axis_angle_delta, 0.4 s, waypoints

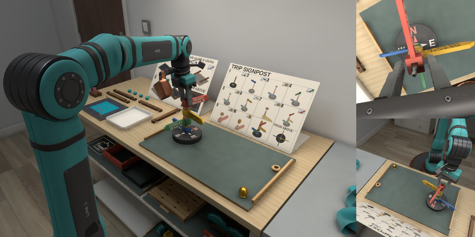R 593 284 190, 14 0 -99, -1 -100 0, 40. Camera 39 -519 624, 47 75 -47, 83 -55 -3

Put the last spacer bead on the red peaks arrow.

position: -1.9 -0.1 5.1; rotation: -0.77 -0.64 0.06 0.1
